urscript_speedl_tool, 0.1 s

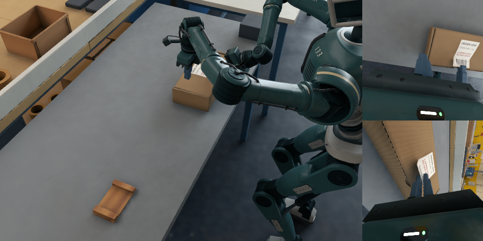R 142 946 1211, -75 58 32, -53 -82 23, 6. L 17 862 1066, -7 100 3, 45 0 89, 0. Base. Camera 1046, -1 72 70, 100 1 0

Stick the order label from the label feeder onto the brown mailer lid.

speedl(in_tool([0.000, 0.000, 0.000, 0.00, 0.00, 0.00]), a=5) # right
rq_move(220) # right
speedl(in_tool([0.000, 0.000, 0.000, 0.00, 0.00, 0.00]), a=5) # left
rq_move(255) # left
set_base([0.000, 0.000, 0.00])
